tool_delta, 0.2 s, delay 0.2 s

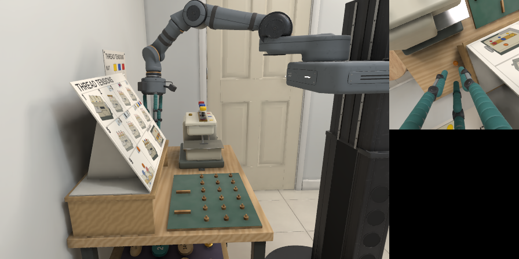R -177 264 1022, -3 98 -18, 35 -16 -92, 35. Base. Camera 413, -1 26 96, 100 2 0

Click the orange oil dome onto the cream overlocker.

R492499559500499429500 B500500500
